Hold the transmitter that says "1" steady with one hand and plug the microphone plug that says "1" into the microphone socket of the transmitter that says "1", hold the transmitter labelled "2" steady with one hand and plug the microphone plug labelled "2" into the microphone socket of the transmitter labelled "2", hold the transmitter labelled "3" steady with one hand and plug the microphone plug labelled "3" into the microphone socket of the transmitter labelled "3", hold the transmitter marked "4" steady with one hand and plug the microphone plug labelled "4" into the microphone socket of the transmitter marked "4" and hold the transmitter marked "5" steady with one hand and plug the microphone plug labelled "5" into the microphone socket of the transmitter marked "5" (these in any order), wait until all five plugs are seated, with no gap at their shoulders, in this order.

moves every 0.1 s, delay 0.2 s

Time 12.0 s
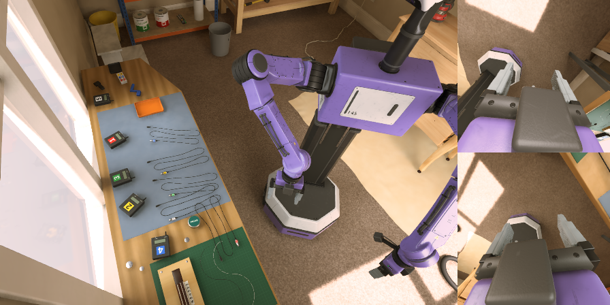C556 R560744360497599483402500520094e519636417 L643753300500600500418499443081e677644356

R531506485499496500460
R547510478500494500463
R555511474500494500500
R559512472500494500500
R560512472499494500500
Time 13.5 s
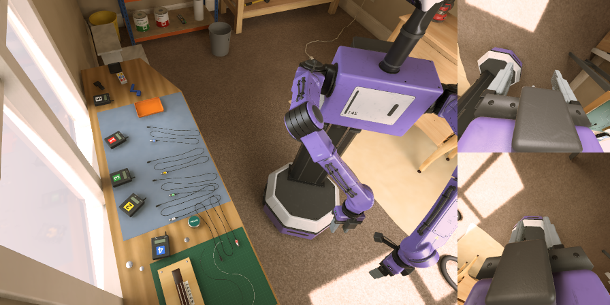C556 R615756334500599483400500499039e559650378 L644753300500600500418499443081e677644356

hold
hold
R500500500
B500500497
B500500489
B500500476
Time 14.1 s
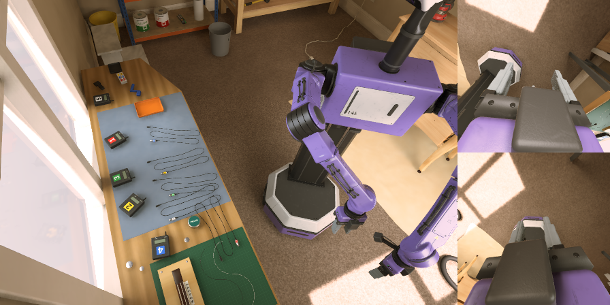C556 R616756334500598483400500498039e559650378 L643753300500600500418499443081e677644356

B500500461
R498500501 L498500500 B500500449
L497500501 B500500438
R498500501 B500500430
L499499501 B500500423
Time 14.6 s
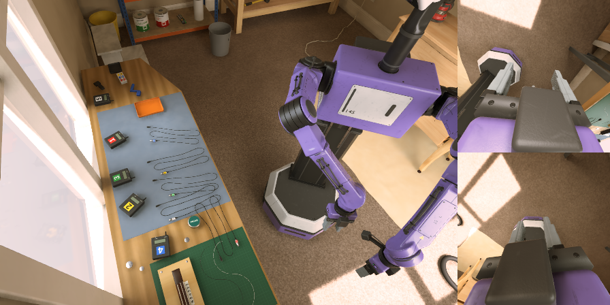C556 R605756337498598483400499508039e553650386 L629753301499600500413499451081e668644353

L499499500 B500500419
B500500416
B500500416
L500500501 B500500419
B500500424
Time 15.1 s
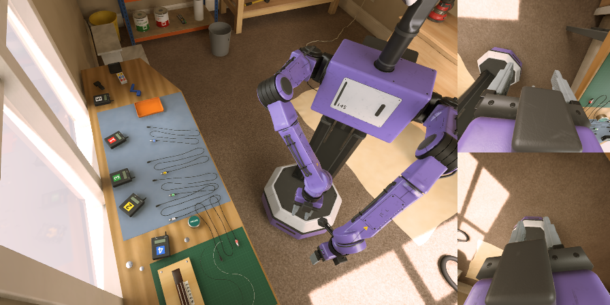C556 R576756351494598484406500534039e539650412 L590753310499600500403499476081e641644350

B500500431
B500500440
L501500499 B500500451
B500500463
L502500499 B500500476
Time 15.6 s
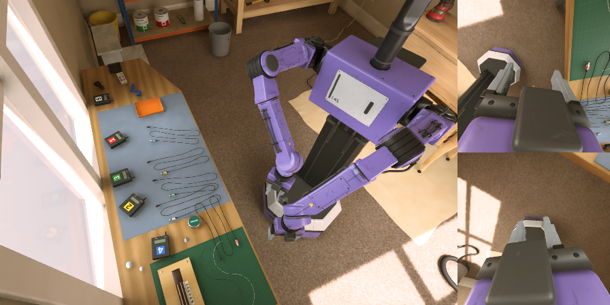C556 R552756371490598486417500556039e532650440 L555753328500600500400500501081e615644353

R501500499 L502500499500500500500 B500500489
R501500498 L502500498 B505500494
B514500491
R500500499 B525500483
L497502499 B535499475
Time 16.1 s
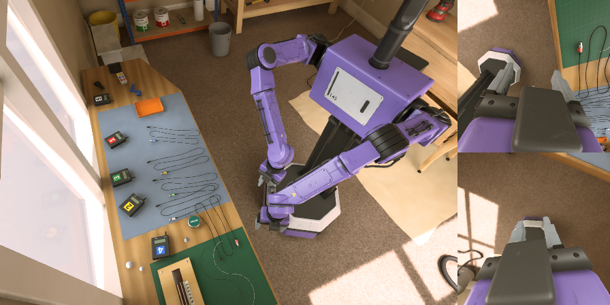C556 R546756378489598486422500563039e531650448 L546753335500600500400500509081e607644355

B544499467
R497501500 L497501501 B553498461
B560498457
B566497452
B570497450
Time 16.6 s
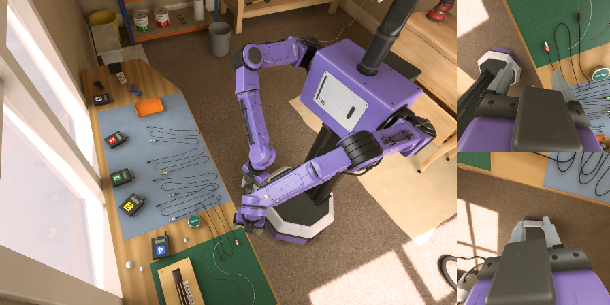C556 R525756376487598488428500570039e517650447 L521753333499600500402500518081e584644348

B574496447
B575496447
B575496446
B573497449
B570497451
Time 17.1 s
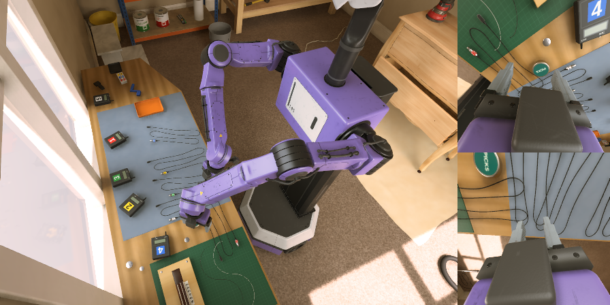C556 R489756378486598490440499580039e489650450 L478753336500600500406500534081e537644341

B564497454
B558497457
B550498464
B542498471
B532499478
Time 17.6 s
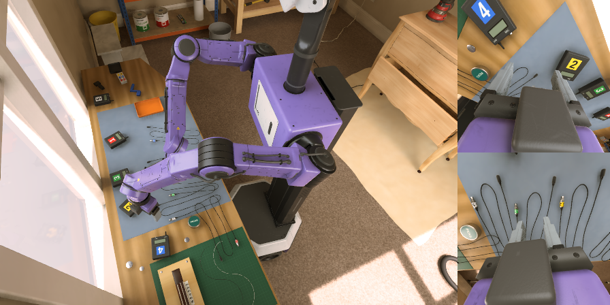C556 R446756388484599493456500590039e463650458 L428753348500600500414500551081e492644341

L503498499 B522499485
R502499499 B511499493
hold
hold
hold
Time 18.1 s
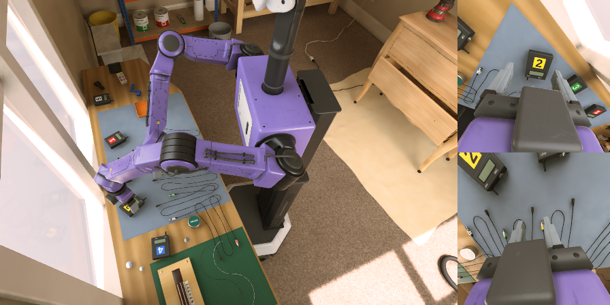C556 R430756393484599494463500593039e452650462 L409753355500600500418500557081e473644344

hold
hold
hold
hold
R501499500
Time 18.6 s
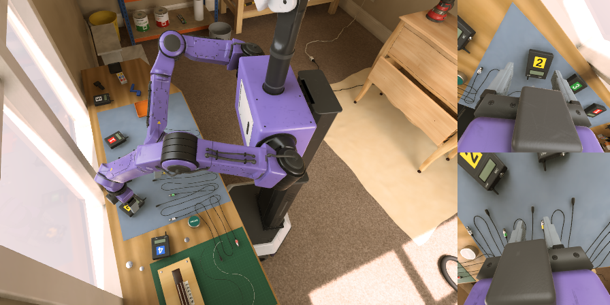C556 R431756393484598494463500593039e452650462 L409753356500600500418500557081e473644344

hold
hold
B500500500
hold
hold
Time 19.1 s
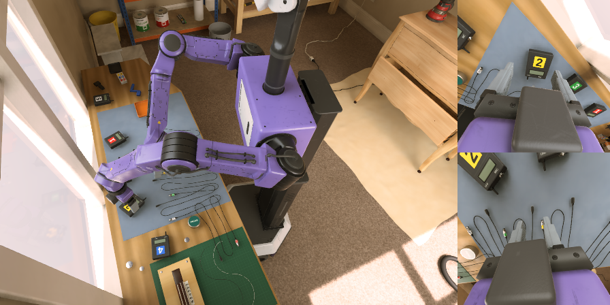C556 R431756393484598494463500593039e452650462 L409753356500600500418500557081e473644344

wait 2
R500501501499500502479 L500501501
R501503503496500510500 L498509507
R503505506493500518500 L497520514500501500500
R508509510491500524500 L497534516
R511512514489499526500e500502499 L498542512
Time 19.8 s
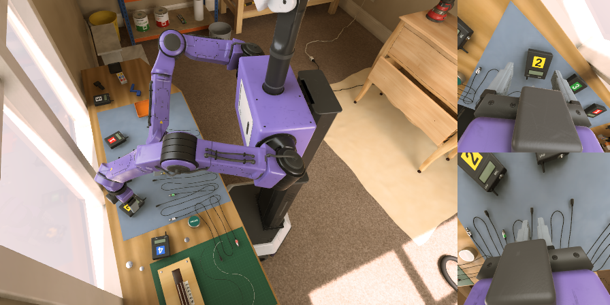C556 R431757394477597492463499593018e452649462 L409754357500600500418500557081e473645344

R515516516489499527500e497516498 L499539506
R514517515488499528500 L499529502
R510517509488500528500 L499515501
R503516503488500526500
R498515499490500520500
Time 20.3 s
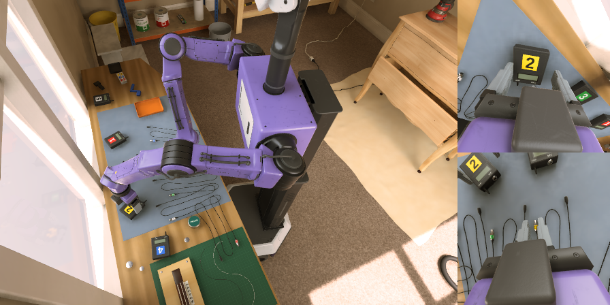C556 R436763401442578477462499593018e452651461 L408767361501600499418501558082e470657348

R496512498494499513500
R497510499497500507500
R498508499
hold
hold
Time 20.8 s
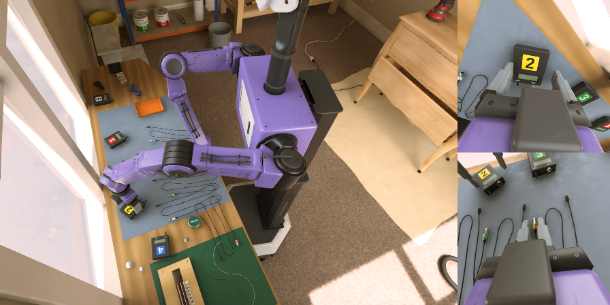C556 R437768401425559469462500593018e452663452 L408767361502600498418503558082e470659349

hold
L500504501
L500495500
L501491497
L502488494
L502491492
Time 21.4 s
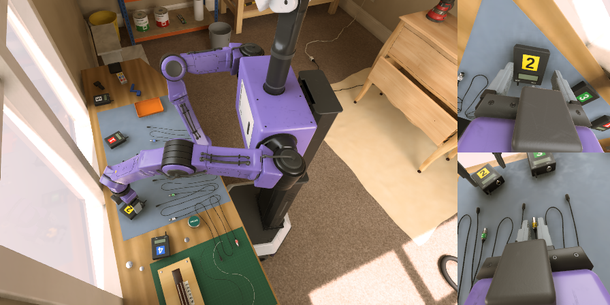C556 R437769401425559470463500593018e452664451 L409767361501600499418502558081e470657348

L502496492
L500499494
hold
hold
hold
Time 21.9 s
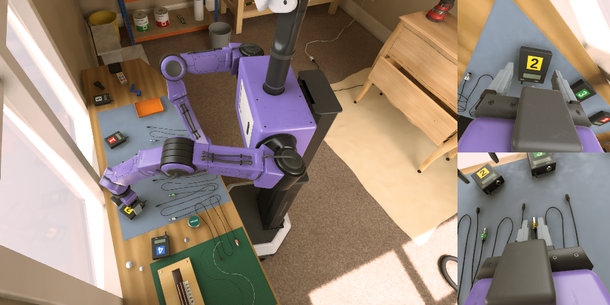C556 R437769401425559470463500593018e453664451 L410763358500600500418500558081e471652346

L500508500
L499515499
L499521499500499499500
L499519499
L500513499
hold
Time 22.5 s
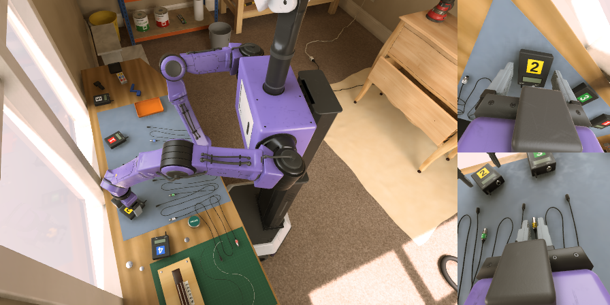C556 R437769401425559470463500593018e452664451 L409767357500600500418500557081e470656346

hold
hold
L499501500
R498501500500500500482 L499501500500500500460
L499501500500500500460
R498500500 L500500500500500500460
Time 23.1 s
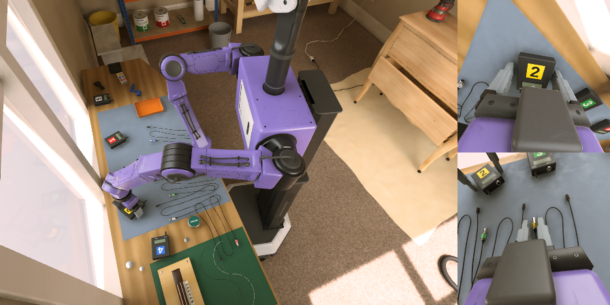C556 R437769401425559470463500593018e452664451 L409770357500600500418500557081e470659346

L500500500500500500490
L500500500500500500490
L500500500500500500490
R500498500 L500498500
R500488499499499501500 L504488502501500500500
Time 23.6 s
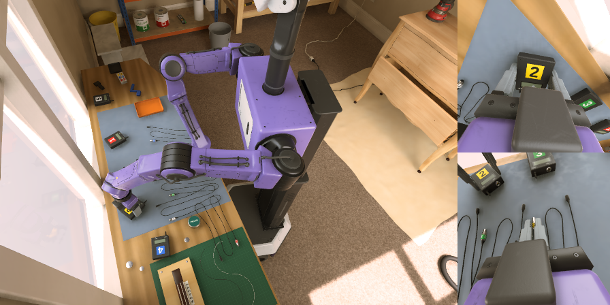C556 R436769401425559470463500593009e452663451 L409770357500600500418500557064e470659346

R499474498498498504500e500482504 L507476507504501500500
R498455494496497509500e502472502 L510468525510503499500
R497442490493496515500 L510469545516506499500
R495434484491495519500 L508477562521507498500
R493435481490494521500 L505486568522508499500
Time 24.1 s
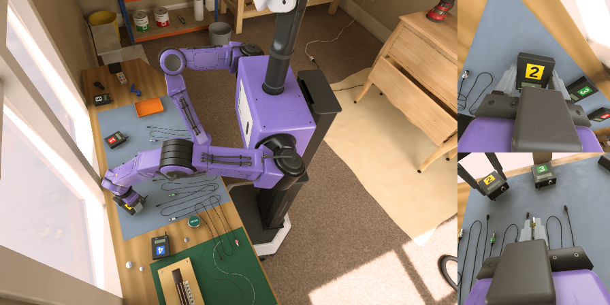C556 R436758400422553466460500592009e452658452 L412763362501600507419497558064e471652345

R493442481490494521500 L503494562523508498500
R494454485490494520500 L502496551522507499500
R497472491493496514500 L501497531516505499500
R499487495 L500498515
R500496498
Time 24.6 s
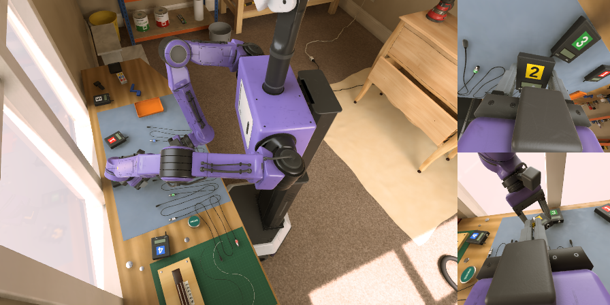C556 R433733393415523453452500588009e458644445 L414757388505593538426479563064e471654341

hold
hold
hold
hold
R505502500495498496500 L501495499503499505500
R509504500491495491500e492503519 L501490498507499510500e506487474
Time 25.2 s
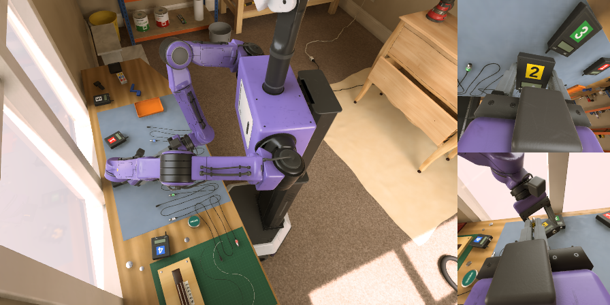C556 R433731392414519452451500587009e459643442 L414757390506591541427476564064e471656339

R513506500485492484500 L502484497512498517500e511484457
R514507500481491481500 L503481497515498521500e515490447
R513508501478490479500 L504480498517498523500e519501441
R511509502477491478500 L503480498517499523500
R507508503477491478500 L503481498518500523500
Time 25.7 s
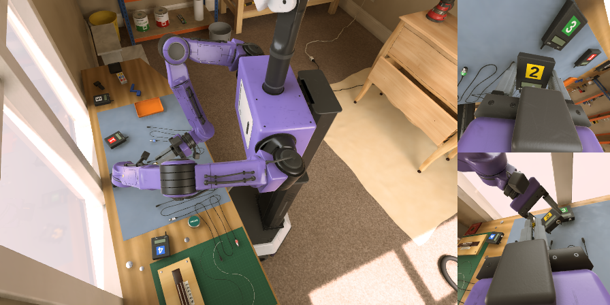C556 R437733392421524443447521582009e456644451 L414753389490585552431457558064e474651327

R503507504477492478500 L503482499519501523500
R500506505476493478500 L503484499520501523500
R497504506476494478500 L503485498521502522500
R495503506476495478500 L502486497522502522500
R493501507476496479500 L502487496522502522500
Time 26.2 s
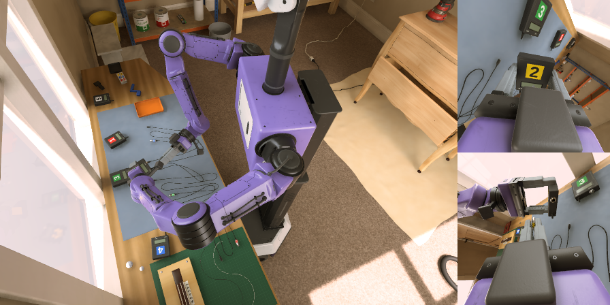C556 R439736393438524425452564560009e452649467 L416745389464560572453422541064e486665301

R491499506475497479500 L503490497522503521500
R490497507475497479500 L503491497523503521500
R490495506475498479500 L503492498523504520500
R491493506475499479500 L503493498524504519500
R493493504478500482500 L503494499521505517500
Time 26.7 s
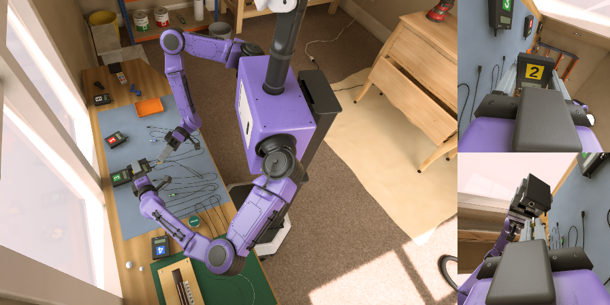C556 R436737396449512415476593528009e452655479 L416739388454520587483402514064e505699294

R494493503482500485500 L504496500518504514500
R497496502489500491500 L503498501512503509500
R498497501
hold
hold
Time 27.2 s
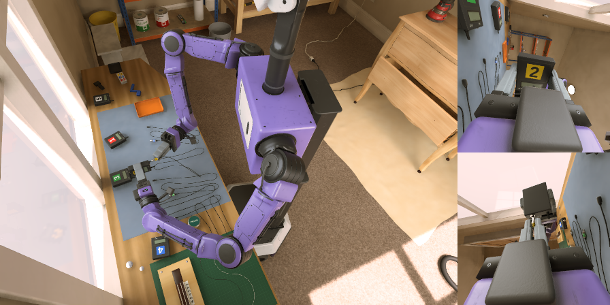C556 R433734398451498413501600497009e452660483 L418737387459484590507401486064e511715304

hold
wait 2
R502500497
R503500493500501501500
R504500490
R503500490
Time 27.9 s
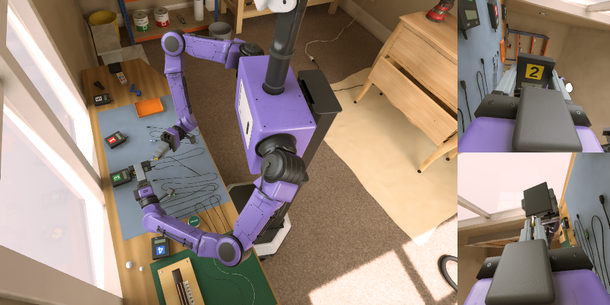C556 R433734397451498413502600496009e452661483 L418737387460482590508402484064e511716305

R501500493
R499499495
R498499498
R497499499
R497500499
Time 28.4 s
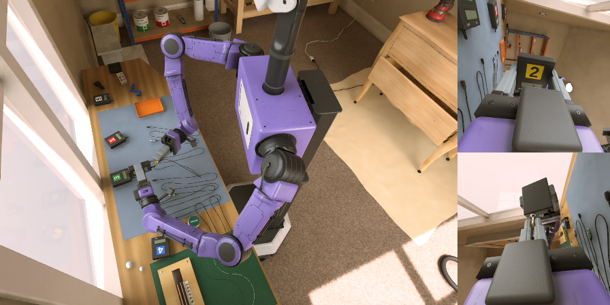C556 R434734394450497413501600496009e451662481 L418737387460482590508402484064e511716305

R496500499
R496500498
R496500499
R495500498
R495500498
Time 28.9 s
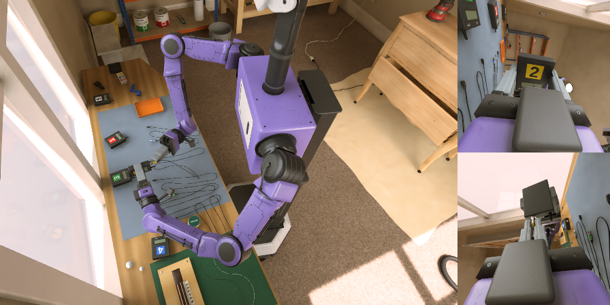C556 R432734393450497413501600496009e451662480 L418737387460482590508402484064e511716305

R495500498
hold
hold
hold
hold
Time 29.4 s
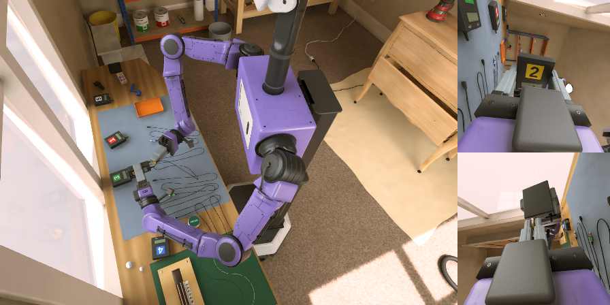C556 R431734393451497413501600496009e451662480 L417737386459483589507402484064e511716305

R495500499
R493500498
R491500497
R490499497
R491499497
R494499498 L504499503
R499499500
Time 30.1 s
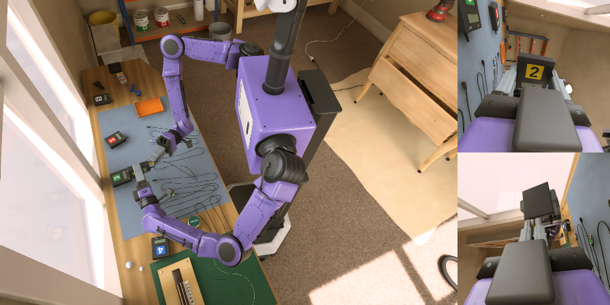C556 R430734392451497413501600496009e451661479 L417737386458483589507402484064e511716305

R503499501
R504500502
R504500502
R503500501
R502500500500500500514
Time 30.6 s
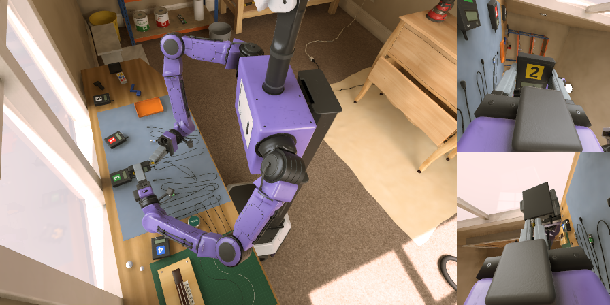C556 R431734392450497413501600496009e451661479 L418737387459482590507402484064e511716305

R501500500
hold
R503500506
R506500512
R511500520
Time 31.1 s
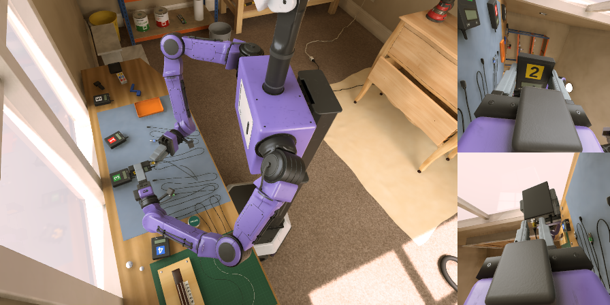C556 R431734393450497413501600496023e451662479 L418737387460482590508402484064e511716305

R513500522
R510500517
hold
R501500502
hold
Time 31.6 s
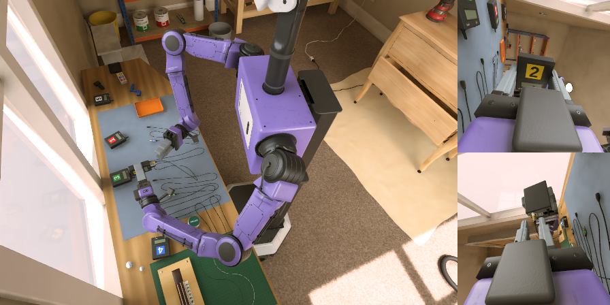C556 R435734400450497414501600496023e452661485 L418737387460482590508402484064e511716305

hold
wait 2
R501500501
R502500503501500501500 L500499500499500498500
R503501505507501505500 L499498499492500492500
R502501506514502511517 L497495497484500484500
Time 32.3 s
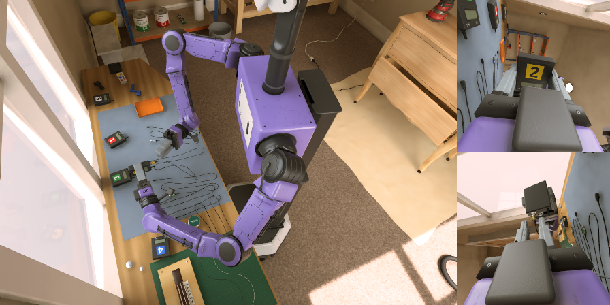C556 R436734400450497413501600496023e452661485 L418737387460482590508402484064e511716305

R501502506520503517500 L496491493478500479500
R499503507523504520500 L496488490477500477500
R496504508524504521500 L494489485477500477500
R494504508524504521500 L493494482477499477500
R491504508525504521500 L492507481476499476500e472435497
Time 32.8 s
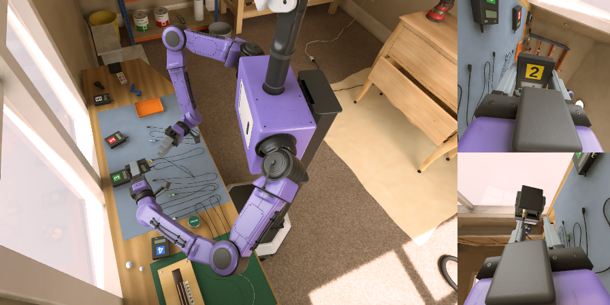C556 R436735403446508416481596521040e453657486 L416734385460516590482402509065e506700294

R489505508525504521500 L494520482476499476500e468443510
R487505509525505521500 L496530484476500476500
R486505509524505521500 L498534486476499476500
R486504510525505521500 L499535488476499476500
R486504510525504521500 L500534489476499477500
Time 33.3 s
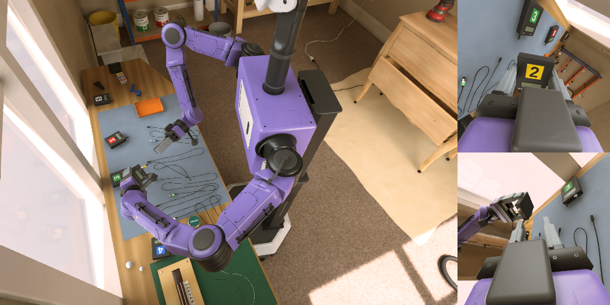C556 R431737407436519425456570555040e453651482 L414740377473559576450424541065e494673293

R486504510525504521500 L501533489476500477500
R486503509524504521500 L502533490476499477500
R486504509524503517500 L502532491476495481500
R487505509524502511500 L501531493476490486500
R489506508524501499500 L500527494475485492500e484492545
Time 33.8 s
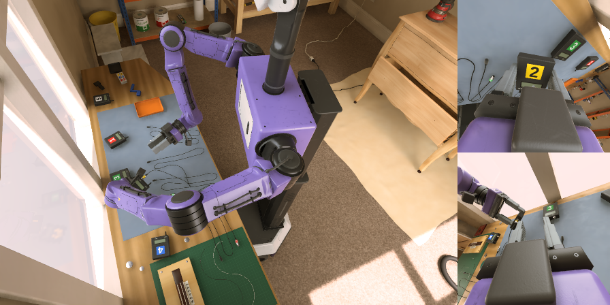C556 R425739411425523437443528577040e452649475 L414756372498587549429465561065e479662312

R493508507523500487500 L500524495475482496500
R495508507523499479500 L500518495474481499500
R497509508523499475500 L501515496476481500500
R498508508523499475500 L501511498482486500500
R500508507521499476500 L502509501
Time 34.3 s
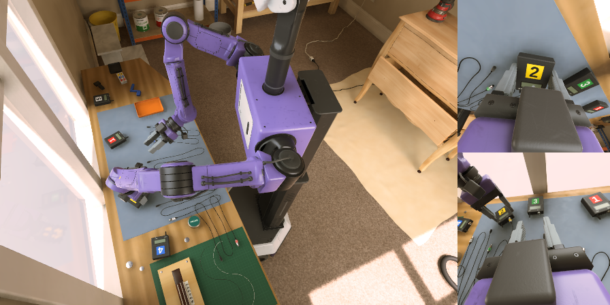C556 R421742415430550449444504583040e456637470 L413767368501599512413495549065e472658332

R500504504515500483500 L502507501497498500500
R501502501508500491500 L501506501500500500517
L501505501500500500500
hold
hold
